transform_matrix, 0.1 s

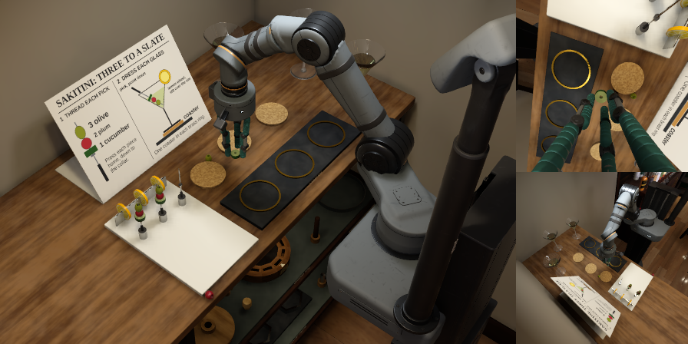R 562 -25 107, -1 0 -100, 50 87 -1, 28. Camera -268 945 1369, 42 -54 -73, -78 -62 1
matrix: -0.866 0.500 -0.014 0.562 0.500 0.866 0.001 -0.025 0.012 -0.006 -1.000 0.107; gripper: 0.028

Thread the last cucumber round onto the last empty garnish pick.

matrix: -0.867 0.499 -0.008 0.593 0.499 0.867 -0.001 0.019 0.007 -0.005 -1.000 0.130; gripper: 0.024
